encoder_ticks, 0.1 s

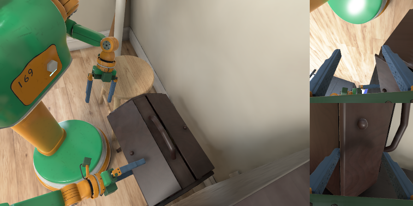R joints 24 36 -78 73 -139 -17 -90, 393 -27 548, 59 71 -38, 24 29 93, 80. L joints -45 21 19 129 60 -89 -45, 143 156 570, 0 -54 -84, 69 61 -39, 80. Torso joints 589. Camera 428 -179 1245, -9 52 -85, 93 36 12
2324,2453,1157,2879,465,1852,1028,80,1538,2285,2261,3519,2733,1038,1535,80,589

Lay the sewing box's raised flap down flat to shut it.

2325,2449,1155,2873,464,1850,1030,80,1538,2285,2260,3519,2733,1038,1535,80,589
